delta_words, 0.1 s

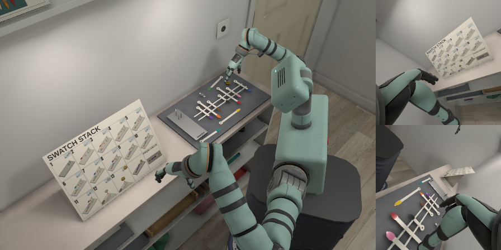R 217 1029 1234, -4 100 4, -73 0 -69, 61, tips 13 -11 103, 13 89 104, 5 37 62. L -32 855 536, 0 100 0, 96 0 -29, 81, tips 13 10 103, 18 -89 104, 3 -90 105. Base. Camera 1184, 0 75 67, 100 0 0

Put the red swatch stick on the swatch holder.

R down 3 near 1 close 2t500503501i500498501m500500500 L right 0 B500500500
